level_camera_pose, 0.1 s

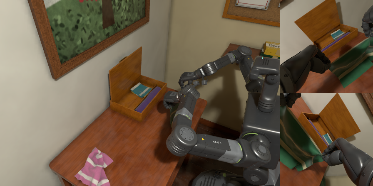R 291 822 1100, -13 97 21, -96 -17 21, 0, tips 15 38 124, 21 50 126, 4 48 125, -12 47 122, -28 49 110. L 187 806 911, 3 97 22, 78 12 -62, 0, tips 15 -35 124, 21 -47 124, 4 -45 125, -13 -47 121, -28 -49 109. Camera 982, 0 62 78, 100 0 0
R573705525487597521404483521000t500500500i500500500m500500500r500500500l500500500 L547701478503597522578512438000t500500500i500500500m500500500r500500500l500500500

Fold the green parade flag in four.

R569709527490598520404485523000t503519492i498487494m501494498r500501500 L543705480503597522578511439000t502483494i499508496m501503499
